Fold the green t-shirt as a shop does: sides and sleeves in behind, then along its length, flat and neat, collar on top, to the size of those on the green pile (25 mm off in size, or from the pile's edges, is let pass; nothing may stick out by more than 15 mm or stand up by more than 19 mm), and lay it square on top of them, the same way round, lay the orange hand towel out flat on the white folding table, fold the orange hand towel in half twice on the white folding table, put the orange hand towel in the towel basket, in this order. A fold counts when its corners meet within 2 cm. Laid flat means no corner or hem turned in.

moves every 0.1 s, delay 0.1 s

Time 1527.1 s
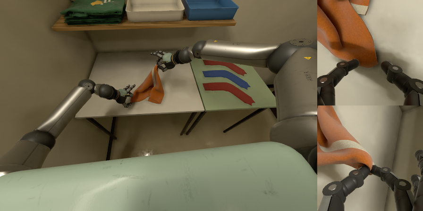C559 R500623403441564548467426558000t500490645i523578645m500507647r477578645e597551321 L450664361534587537491542410035t500527645i523397629m500474647r477399631e388605271 E494559

L502504501
L502504501
L502504500
L501504500500499501500
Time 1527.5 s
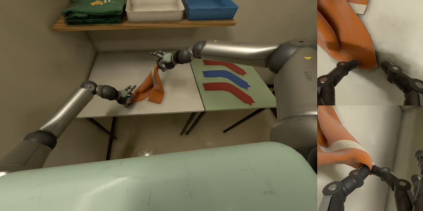C559 R500623403441564548467426558000t500490645i523578645m500507647r477578645e597551321 L450666362533587537490543410035t500527645i523397629m500474647r477399631e389606271 E494559

L501504501
L501504502
L501504502
L501503501
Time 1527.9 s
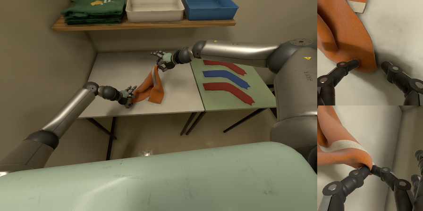C559 R500623403441564548467426558000t500490645i523578645m500507647r477578645e597551321 L451668363532587537490542410035t500527645i523397629m500474647r477399631e390606271 E494559

L501502500500500501500
L500499498500500500500
Lt500502501
hold
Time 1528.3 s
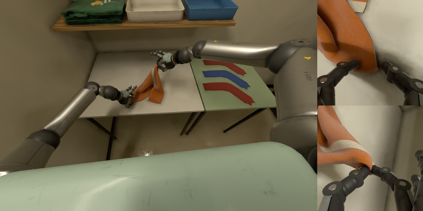C559 R500623403441564548467426558000t500490645i523578645m500507647r477578645e597551321 L451669363532587537490542410035t500527645i523397629m500474647r477399631e390606272 E494559

hold
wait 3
Lt500500501m500502499r500498498
L501500500t500496500m500505500
Lt500495500m500506500
